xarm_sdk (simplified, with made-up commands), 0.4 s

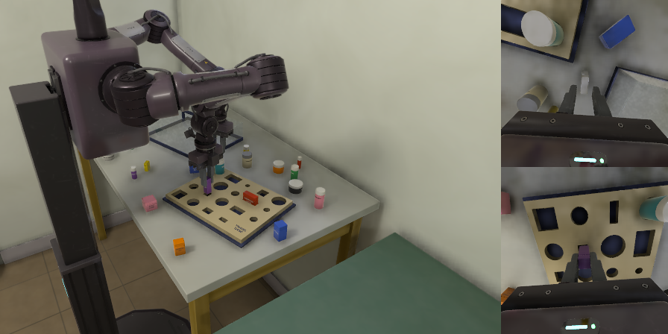R 322 -56 76, 0 0 -100, 97 25 0, 19. L 476 135 64, 0 0 -100, -45 90 0, 27. Base. Camera -174 -1019 771, 49 71 -51, 83 -56 2
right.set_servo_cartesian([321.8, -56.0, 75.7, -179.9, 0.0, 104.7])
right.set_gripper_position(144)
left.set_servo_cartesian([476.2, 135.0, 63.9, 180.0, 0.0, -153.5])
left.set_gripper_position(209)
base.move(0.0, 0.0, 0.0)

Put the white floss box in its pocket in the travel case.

right.set_servo_cartesian([320.1, -56.9, 75.8, -179.9, 0.0, 105.2])
right.set_gripper_position(108)
left.set_servo_cartesian([475.8, 134.9, 56.3, 180.0, -0.1, -153.0])
base.move(-0.1, -0.2, 0.0)
